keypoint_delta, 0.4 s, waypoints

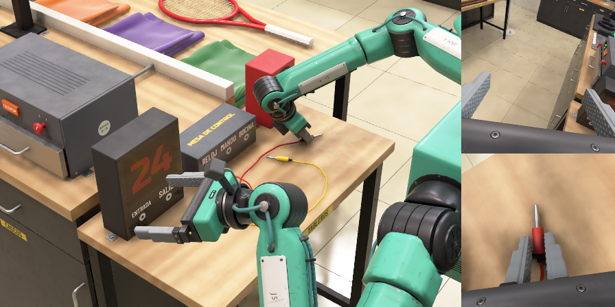R 180 1174 1618, 49 83 27, 48 0 -88, 16. L -128 780 892, -89 29 36, 35 -9 93, 110. Base. Camera 2040, -1 60 80, 100 2 0

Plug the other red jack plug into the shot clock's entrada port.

R500492500508500486493500514 L500500500500500500500500500
